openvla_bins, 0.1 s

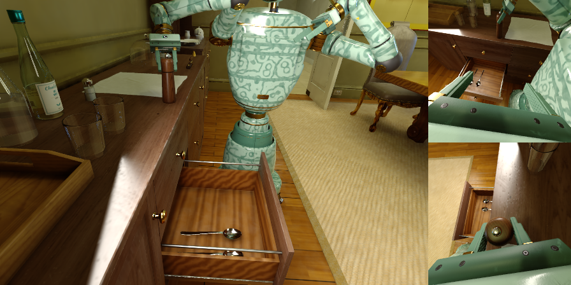R -174 -279 828, 11 99 -6, -97 9 -23, 47. L 344 -406 860, -80 57 19, -3 -35 93, 110. Camera 833, 4 -87 -49

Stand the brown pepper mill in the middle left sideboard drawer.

128 121 122 128 127 129 85 128 128 128 128 128 128 255
